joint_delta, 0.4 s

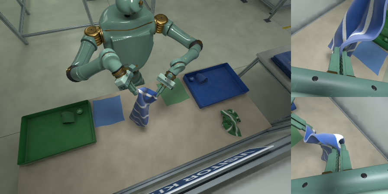R joints 89 33 -51 101 106 -108 31, 550 -104 490, 54 39 -74, 81 -50 32, 5. L joints 83 40 -73 104 96 -54 15, 544 34 377, 41 -71 -57, -88 -48 -3, 3. Torso joints 401. Base. Camera 878 -188 1094, -42 18 -89, 33 94 4

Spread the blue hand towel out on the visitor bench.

R517492468513492462484499 L578489464501525396523501 T502
